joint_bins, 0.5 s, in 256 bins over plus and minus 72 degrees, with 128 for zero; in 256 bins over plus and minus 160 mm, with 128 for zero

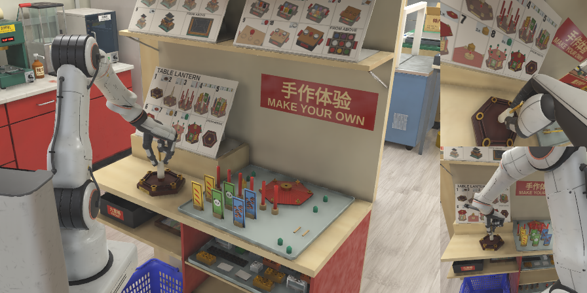R joints -9 18 110 -62 48 85, 656 -8 108, 4 4 -100, 60 -80 -1, 9, tips 21 45 176, 22 86 178, 10 64 89, -14 61 80, -31 59 72. Torso joints 536. Base. Camera -814 -572 831, 90 21 -39, 22 -97 0

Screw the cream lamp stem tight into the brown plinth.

122 149 96 127 189 151 0 128 128 128 128 128 128 128 128 128 128 128 128 128 128 128 128 128 128 128
